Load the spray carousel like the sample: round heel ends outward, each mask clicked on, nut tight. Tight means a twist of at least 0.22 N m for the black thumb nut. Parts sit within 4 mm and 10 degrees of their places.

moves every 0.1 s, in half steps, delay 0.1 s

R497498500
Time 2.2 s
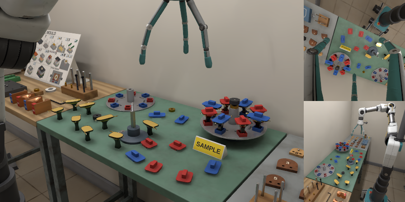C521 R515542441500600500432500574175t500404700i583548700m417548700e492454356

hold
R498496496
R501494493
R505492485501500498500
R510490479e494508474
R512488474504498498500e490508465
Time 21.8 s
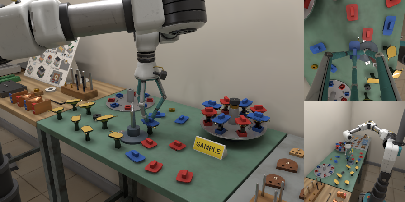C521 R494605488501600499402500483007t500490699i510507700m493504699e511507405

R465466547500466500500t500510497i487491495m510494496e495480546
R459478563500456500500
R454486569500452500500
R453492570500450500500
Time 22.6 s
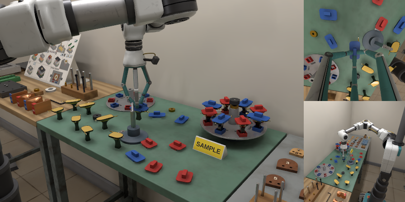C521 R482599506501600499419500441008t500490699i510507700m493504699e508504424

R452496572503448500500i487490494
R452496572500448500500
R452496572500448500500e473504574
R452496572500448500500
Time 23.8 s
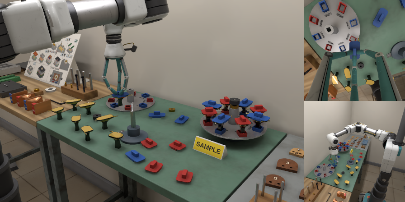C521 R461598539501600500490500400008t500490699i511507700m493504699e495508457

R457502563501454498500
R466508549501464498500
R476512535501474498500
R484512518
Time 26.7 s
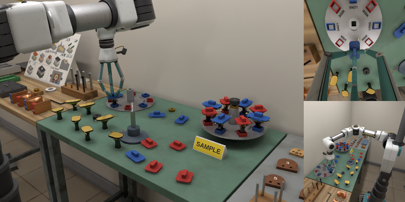C521 R455605550503600502517501401012t500488699i513508700m492505699e486513469

R499466492500496500500t500492500i507503499m491505500
R504456477500490500500t500491500i507504499m490505500
R512448449500478500500i504502500
R521446420500466500500
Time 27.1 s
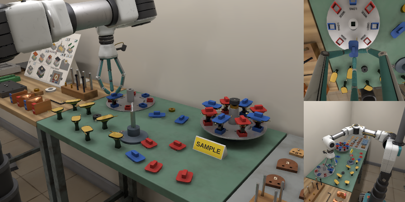C521 R455600548503600502519501402029t500479699i519511699m483510699e487510468

R527448394499456502500t500499500e563462404
R532452380499450502500
R533456375499446502500
R533462373497446500500
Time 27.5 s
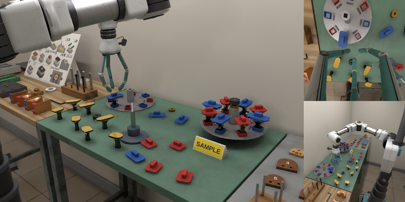C521 R460592533503600503541502409031t500478699i519511700m481511699e496505455

R533464373497446500500
R533468373497446500500
R533468375496446502500
R533470375496446502500e534492371
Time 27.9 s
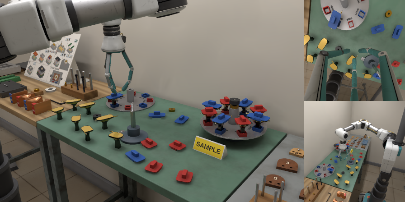C521 R465587513502600503566501425031t500478699i519511700m481511699e505502436

R533472375496446502500
R533474373497446500500
R533480373497446500500
R533484373497446500500
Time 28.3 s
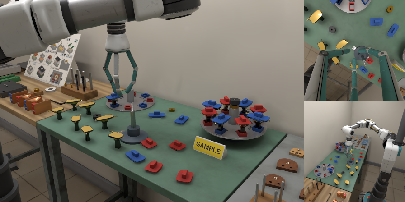C521 R471583494500600502584501447031t500478699i519511700m481511699e509501416

R533490375497446500500
R533498375497446500500e491522353
R533510375497446500500e482524355
R531524374497446500500
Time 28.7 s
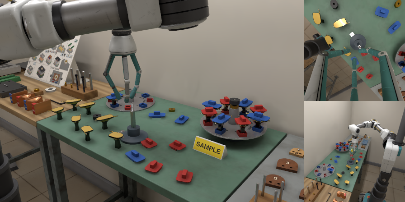C521 R477582474500600502596501473031t500478699i519511700m481511699e510503394

R530546378497448500500
R528572384497450500500
R525598400497458500500
R518618423498466499500
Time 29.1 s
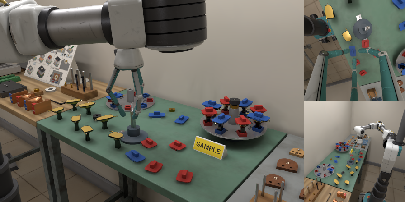C521 R482590455499600501600501500031t500478699i519511700m481511699e506509372

R510620448498478499500
R503608471e490532478
R502578486498494499500e497520495
R500546494e498510499
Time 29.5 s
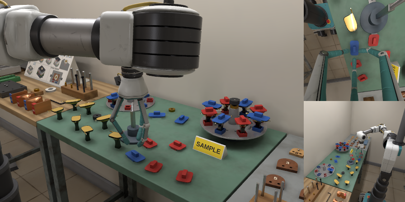C521 R484608447499600500599501512031t500478699i519511700m481511699e502516362

Re498504499
hold
hold
hold
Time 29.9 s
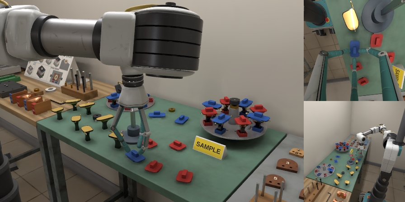C521 R484612446500600500599500513031t500478699i519511700m481511699e502517363

hold
R496508502t500505500i496497500m503498500
R497520503
R497524503t500505500i495497500m503498501
R499522502t500505500i495498500m503498501
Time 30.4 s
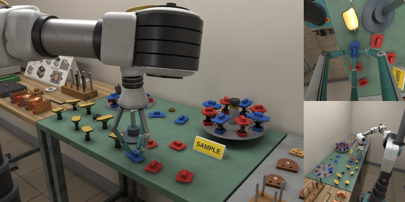C521 R484614447500600500599500513023t500482699i516509700m484509699e503517363

Rt500505500i495498500m504498500
Rt500505500i495497500m505497500
Rt500505500i496497500m505497500
R497500500t500499500i500499500m505498500
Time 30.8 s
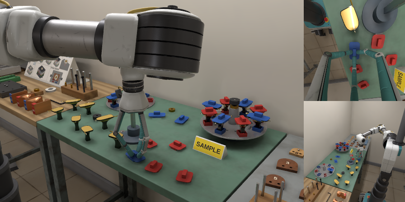C521 R484616447500600500599500513013t500487700i511507700m488506700e503518364

Rt500502499i498498499m502499499
Rt500507497i491494496m508496496
Rt500513495i484491493m513493494
R497494500t500515495i481489492m516490493
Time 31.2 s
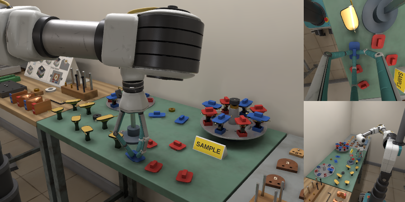C521 R484616447500600500599500513010t500488699i510506700m491505699e503518364

R496472502500502500500i482488492
R493446505500506500500
R487426512501514498500t500509497i488490495m510494496
R479420521501526498500
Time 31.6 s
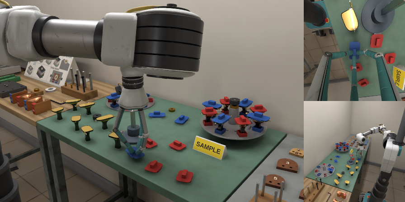C521 R484612447500600500599500512008t500489699i509507699m491505699e503518364

R470428532500538500500
R465442538500546500500
R461456543500550500500e518478550
R458468543500552500500
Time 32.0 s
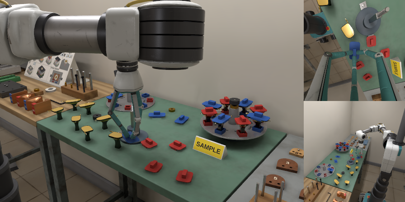C521 R480601452500600501600500492009t500489699i509507699m491505699e504515367

R458478543500554500500
R459484544501554498500
R459490544501556498500i488489494m511495496
R459494544503556500500
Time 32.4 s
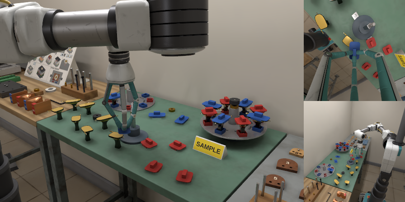C521 R474598458501600501593500464009t500489699i510507699m491505699e507512377

R458498546503556500500
R458500546503554500500
R457502544500554500500e511496567
R458504543500554500500e507494569
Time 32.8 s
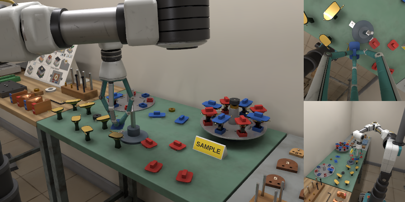C521 R468598465501600502579500439009t500489699i510506699m492505699e510511387

R458504543500556500500t500510497i487488494m511494496
R458504543501556498500i486488494m511493496
R459504544501556498500t500511497
R459504544501554498500
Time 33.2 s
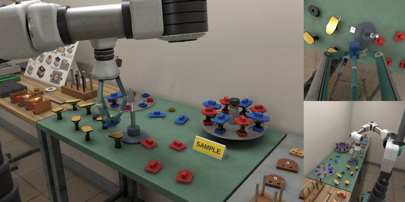C521 R462599472501600501558500418009t500489699i510506699m492505699e511510399

R459504544501554498500t500512496i485488493m512494495
R458504546501554498500
R458502546501554498500
R459504544501554498500e491500569
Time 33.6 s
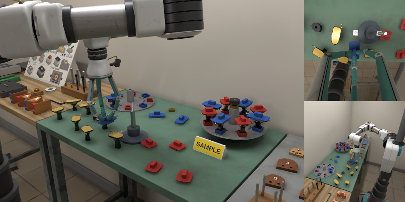C521 R456600479502600501532500405009t500489699i510506700m492505699e511511411

R464502535501546498500m512493495
R471502528501536498500i484487493
R482500518500524500500t501513496
Rt501513495i484487492
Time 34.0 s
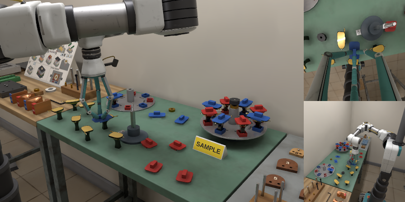C521 R451601485503600501508501400009t500489699i510506700m492505699e510511421

Rt501513495m513492494
Ri483486492
Rt501513495m514492494
Rt501514495
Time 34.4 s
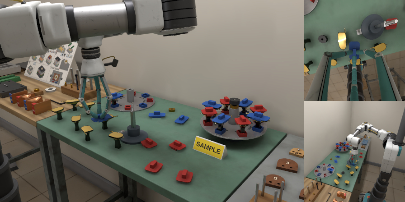C521 R451601485503600500504500400008t500489699i510506700m492504699e509511423

R496498502t501514495
R497502516
R499504536
R499508560
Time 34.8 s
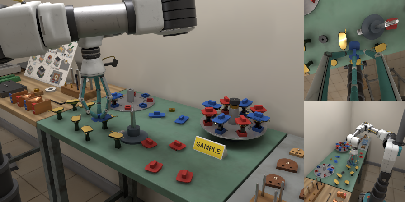C521 R451601486503600501504500400008t500489699i510506700m492505699e509511424

R500512574497500500500
R500514568
R500514552m513492495
R498510530
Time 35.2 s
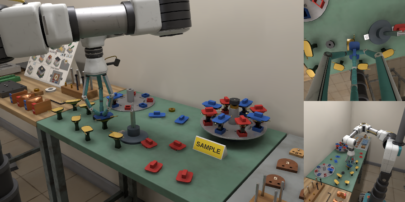C521 R451603496503600499504499400008t500489699i510506700m492505699e507513432

hold
hold
hold
hold
R497500500502500501500
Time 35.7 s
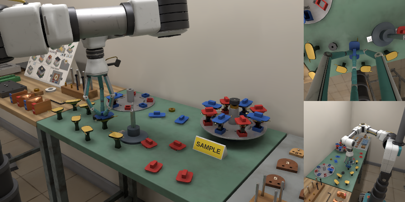C521 R451604499503600499504499400008t500489699i510506700m492505699e506514435

R499502502
R499506502502498501500
R499508502
R497512500t501513495i483486491m512493495
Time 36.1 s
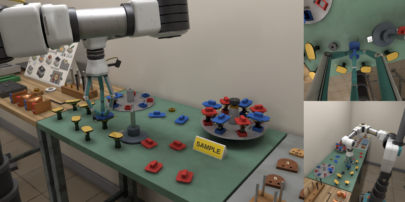C521 R451605499502600500505500400008t500489699i510506700m492505699e507514434

R497514500
R497514500
R497516500
R497520500
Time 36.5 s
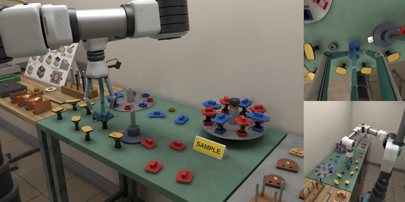C521 R451606499502600500505500400008t500489698i510506699m492505699e507515434

R497524500
R497526500
R498526499t500513496i482489494m515491494
hold
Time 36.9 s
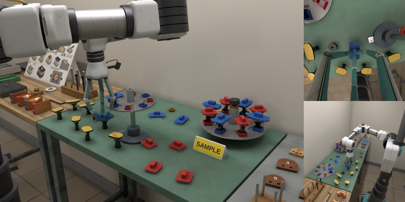C521 R451607500502600501505501400008t500490698i510506698m492505698e507516434

hold
R498522499
R498504499
R500486500497498500500
R505472507497492500500
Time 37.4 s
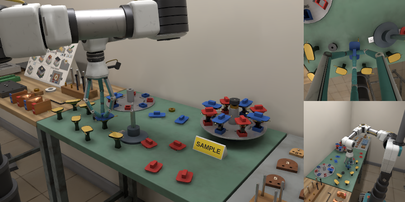C521 R451607500502600500505500400008t500489698i510506699m492505698e507516434

R511460518500482500500
R519456530500470500500e500474497
R527462539500460500500t500509497i488491494m511495496e497478503
R532472546500452500500e496484507
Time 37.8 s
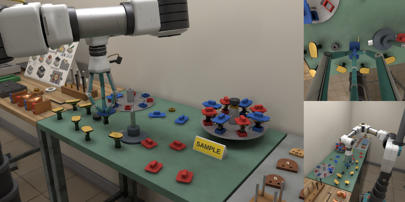C521 R454601502502600500515500401008t500489699i509507700m492504699e506513434

R534478550500448500500
R535482551500448500500
R535484551501448498500
R535488551501448498500
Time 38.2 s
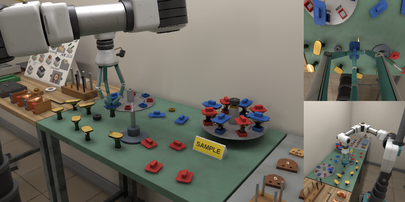C521 R459598510502600500541499409008t500489699i510507699m492505699e506511436

R535490551501448498500
R536492550500448500500
R536492550500448500500
R535494551500448500500
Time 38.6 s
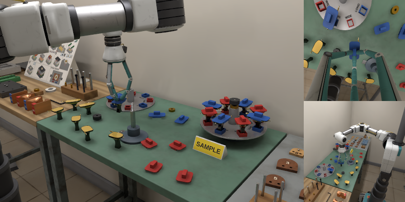C521 R465597518502600500564499424008t500489699i510507699m492505699e505511439

R535494551501446498500
R535496551501446498500
R536496550501448498500
R536496550501448498500
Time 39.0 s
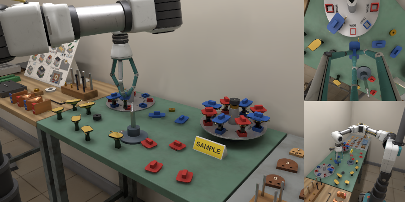C521 R471596526502600501583499445008t500489699i510507699m492505699e503512443

R536496550501448498500i487490495
R535496551501448498500
R535496551500448500500
R535496551500448500500
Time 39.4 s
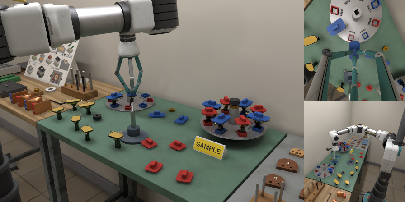C521 R477596534501600502595499470008t500489699i510506700m492505699e501513447

R535498551500446500500
R535498551501446498500
R534500550501448498500
R530502544501454498500
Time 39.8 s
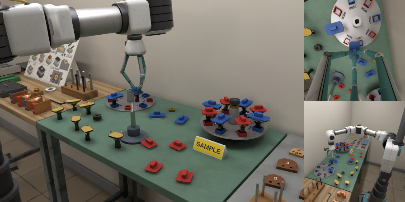C521 R483596542501600502600499498008t500489699i510506700m492505699e498515452

R526506538501462498500
R518516526501474498500t500509498i487489494
R508524515
R503522505
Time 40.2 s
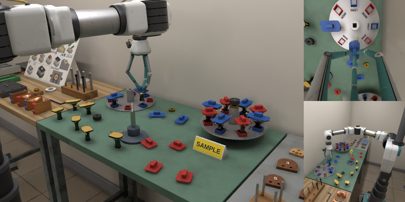C521 R487598547501600502598499517008t500489699i510506700m492505699e495516457

R499514502
R497506500500498500500
Rt500511496i485490493
hold
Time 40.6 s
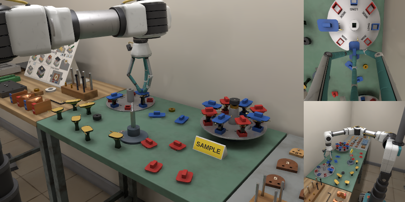C521 R487600548501600502598499519008t500489699i510506700m492505699e495518458

Rm511494496
Ri485489493m512494495
Rt500511496i484489493m512493495
R498500496504500501500m513493495
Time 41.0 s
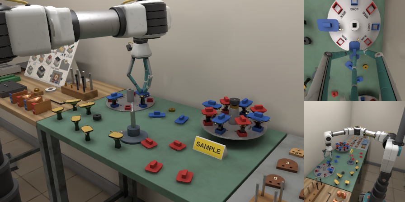C521 R487601548501600502598499520008t500489699i510506700m492505699e495518458

R500504494507500504500t500512496i484488492
R500508494
R500512497
R497514500
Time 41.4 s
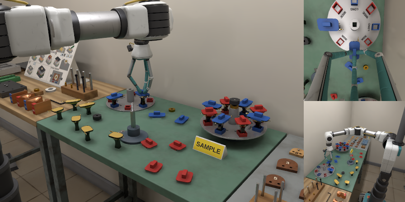C521 R488602547499600505598500519008t500489699i510506699m492504699e497519455

R497514500
R497514500
R497512500
R497508500
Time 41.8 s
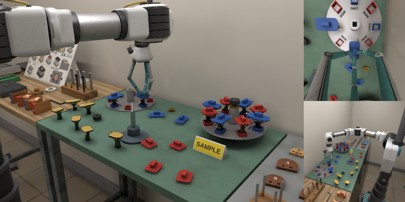C521 R488604547499600505598500520008t500489699i510506699m492504699e497521455

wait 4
Rt500506498i492494497m506496498
R498496499t500501500i500500501m500500501
R497494500t500499500i501500500m499500500
R497492500t500498500i501500500m499501500
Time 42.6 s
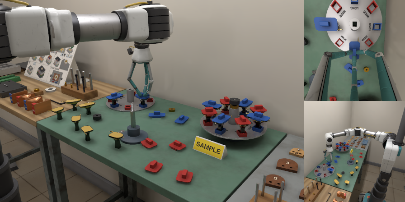C521 R488605547499600505598500520010t500488699i511507700m492505699e497521455

R497484500i501501499m498501499
R497474497t500498499i502501499
R500466479t500492500i507504500m492505500
R501464456m491505500
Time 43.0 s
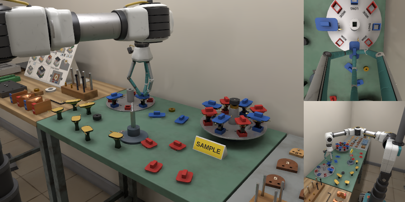C521 R488603547499600505598500520014t500486699i512508699m490506699e497520455

R504462422498502499500m493504501e537470432
R507460393t500498500
R507460372497502500500
R508460362497502500500
